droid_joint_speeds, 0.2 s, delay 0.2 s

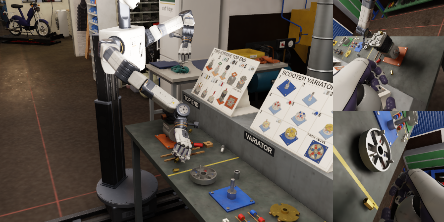R joints 81 42 -121 52 54 -59 63, 638 -555 58, -29 -40 -87, 81 -58 0, 14, tips 18 27 106, 17 67 107, 6 44 74, -10 40 66, -21 39 60. L joints 123 54 -114 129 114 -44 -11, 390 93 323, 0 0 -100, -21 98 0, 15, tips 17 -26 106, 17 -68 107, 6 -43 74, -10 -40 66, -22 -40 59. Torso joints 804. Base. Camera 1137 -1717 787, -40 84 -36, 91 43 -1

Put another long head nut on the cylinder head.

[-0.08, -0.08, -0.18, 0.03, -0.35, 0.09, -0.15, 0.85, 0.000, 0.000, 0.000, 0.000, 0.000, 0.000, 0.000, 0.000, 0.000, 0.000, 0.000, 0.000, 0.000, 0.000, 0.000, 0.00, 0.00, 0.00, -0.01, 0.00, 0.00, 0.00, 0.85, 0.000, 0.000, 0.000, 0.000, 0.000, 0.000, 0.000, 0.000, 0.000, 0.000, 0.000, 0.000, 0.000, 0.000, 0.000, 0.000, 0.000, 0.000, 0.00]
